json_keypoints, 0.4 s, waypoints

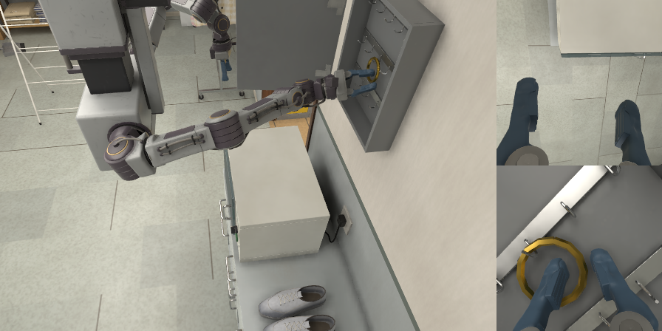R 695 -129 1549, 92 -24 31, -6 -86 -50, 21. L 338 241 1363, 11 -17 -98, -24 -96 14, 72. Base. Camera 253 -869 2081, 10 66 -74, 99 -14 1
{"right": {"points": [584.7, -100.2, 1511.7, 696.2, -111.1, 1559.3, 694.0, -146.8, 1538.6]}, "left": {"points": [325.2, 261.7, 1480.8, 327.2, 197.1, 1369.7, 349.0, 285.5, 1356.7]}, "base": [0.0, 0.0, 0.000]}

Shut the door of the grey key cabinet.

{"right": {"points": [580.1, -100.0, 1511.9, 691.8, -109.7, 1560.0, 689.4, -147.7, 1537.9]}, "left": {"points": [324.9, 260.4, 1482.2, 333.9, 213.9, 1369.0, 346.6, 263.7, 1361.4]}, "base": [-0.1, -0.1, 0.000]}
